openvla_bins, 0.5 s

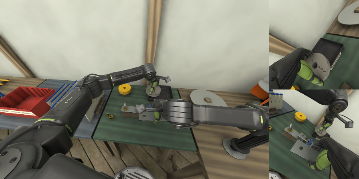R 104 133 472, -5 73 68, 6 -68 73, 45, tips 15 16 124, 21 76 125, 4 77 125, -12 78 122, -28 80 109. L 139 -5 676, -1 74 67, -53 57 -63, 96, tips 15 10 124, 21 -103 125, 4 -101 125, -13 -97 122, -28 -98 106. Base. Camera 1373, 0 -73 -68

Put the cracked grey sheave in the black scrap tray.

129 128 128 128 128 128 79 128 128 128 128 128 128 128 128 128 128 128 128 128 128 128 171 128 161 128 128 128 217 128 128 128 128 128 128 128 128 128 128 128 128 128 129 129 128 128 128
